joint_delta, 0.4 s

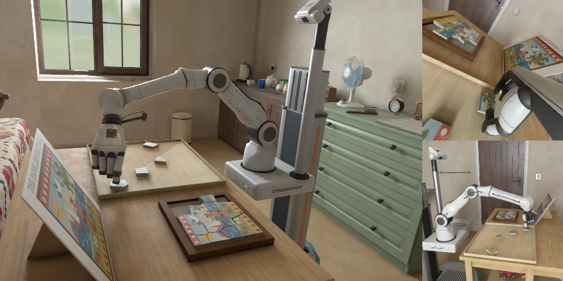R joints -1 42 64 18 80 -112, 748 150 34, 1 3 -100, 24 97 3, 29, tips 24 32 155, 23 101 157, 9 62 105, -14 57 94, -30 55 85. Torso joints 324. Base. Camera 939 1238 529, -43 -86 -30, -90 43 7

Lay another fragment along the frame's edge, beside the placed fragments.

R503511483490515494501t500500500i500500500m500500499r500500500l501500499 B500500500
